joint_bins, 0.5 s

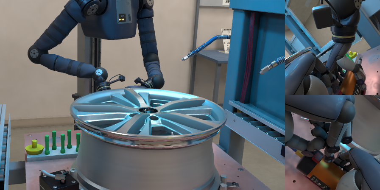R joints -38 26 -13 123 -24 -56 69, 289 -272 75, 8 5 -100, 87 -50 4, 45, tips 16 16 124, 21 76 125, 4 75 125, -13 74 122, -28 77 109. L joints 15 -1 -54 77 85 -48 -82, 308 -231 137, -11 -60 -79, 14 78 -61, 0, tips 21 -44 80, 18 -47 124, 6 -44 74, -10 -40 66, -22 -39 60. Torso joints 935. Base. Camera 1280 -1536 648, -54 80 -27, 82 57 5

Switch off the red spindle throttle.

128 128 128 128 128 128 128 79 127 128 129 128 128 128 128 128 128 128 128 128 128 128 128 129 129 132 119 136 124 116 0 128 128 128 128 128 128 128 128 128 128 128 128 128 128 128 128 128 128 128
